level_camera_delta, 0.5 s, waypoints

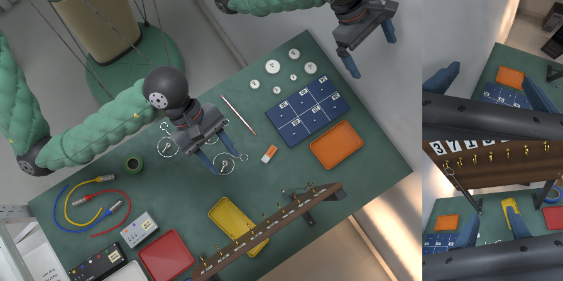R 31 794 102, 55 58 -60, -74 1 -67, 48. L 390 809 353, 58 66 -49, -71 11 -70, 110. Camera 1142, 1 98 18, 100 -1 0

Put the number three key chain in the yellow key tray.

R621502488498514500491 L501500501500500500500
